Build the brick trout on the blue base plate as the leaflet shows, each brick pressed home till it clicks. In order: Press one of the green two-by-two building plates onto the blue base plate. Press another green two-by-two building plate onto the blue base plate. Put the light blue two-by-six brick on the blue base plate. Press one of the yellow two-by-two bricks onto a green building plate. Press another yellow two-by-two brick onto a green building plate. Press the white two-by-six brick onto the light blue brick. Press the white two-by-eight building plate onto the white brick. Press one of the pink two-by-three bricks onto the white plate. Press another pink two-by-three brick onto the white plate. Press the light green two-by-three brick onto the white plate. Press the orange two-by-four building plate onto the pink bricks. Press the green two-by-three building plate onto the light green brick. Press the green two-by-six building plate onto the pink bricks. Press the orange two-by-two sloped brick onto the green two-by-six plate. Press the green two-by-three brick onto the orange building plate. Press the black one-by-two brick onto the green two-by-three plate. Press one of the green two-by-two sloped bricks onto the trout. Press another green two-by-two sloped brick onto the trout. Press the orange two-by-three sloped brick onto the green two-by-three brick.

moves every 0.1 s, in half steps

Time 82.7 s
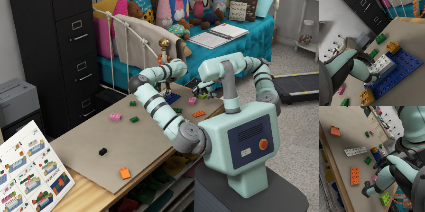C532 R554752664500600499402500521028t513512591i513567591m505537562e630730706 L506759692500600500580500440027t512481604i520441605m505441605e480706617

hold
hold
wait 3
L500498500500496498500
L502502500499494496500
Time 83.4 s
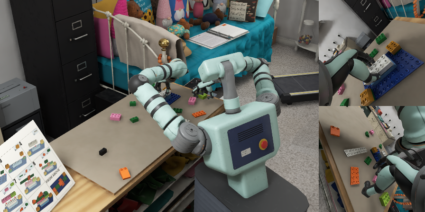C532 R554751664500600499402500521028t513512591i513567591m505537562e630730706 L506759692500600500581500441027t512481604i520441605m505441605e480706618

L500502498
L498502498500498500500
L496502499
L496502499
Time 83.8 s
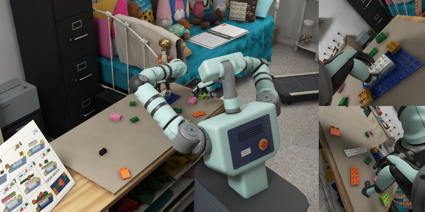C532 R554751664500600499402500521028t513512591i513567591m505537562e630730706 L506760692501600499582498442027t512481604i520441605m505441605e480707618

L498500498
L500500498
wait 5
L500498498t501493498i500503499m500503499
L500496498t499500500i500501500m500501500
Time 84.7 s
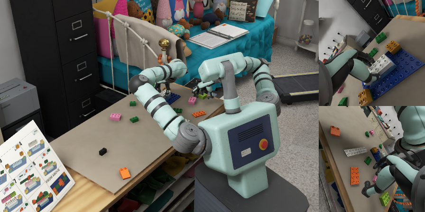C532 R554752664500600499402500521028t513512591i513567591m505537562e630730706 L506760692501600499582498442028t512481604i521441605m505441605e480707618

Lt500501500i500499500m500499500
L501492496t500501500i500498500m500498500
L501480496t500502500i500497500m500497500
L503468496t500502500i500497500m500497500
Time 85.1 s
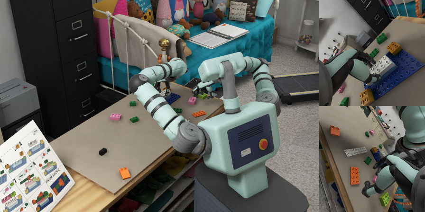C532 R554751664500600499402500521028t513512591i513567591m505537562e630730706 L506758692501600499582498442032t512483604i521439605m505438605e481706618

L511472498t501508500i500492500m500492500
L523482498t501509500i500491500m500492500
L541492500502500502500t501507500
L555502501m501497500
